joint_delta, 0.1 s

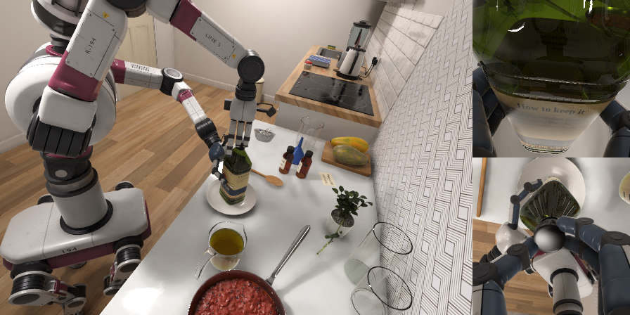R joints 168 -15 -14 98 22 -59 100, 577 -238 276, 0 0 -100, -47 -88 0, 24, tips 0 -23 144, 23 15 146, 0 19 146, -23 78 145. L joints 93 10 78 87 -127 -6 116, 582 -237 112, 21 -92 -34, -98 -22 0, 73, tips 0 46 144, 23 -44 147, 0 -45 147, -23 -45 147. Torso joints 132. Camera 277 -798 683, 38 70 -60, 91 -39 12

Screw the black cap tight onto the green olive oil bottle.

R499500498499503499506494t500499500i500501500m500501500r500500500 L482503522505484480499494t500501500i500499500m500499500r500499500
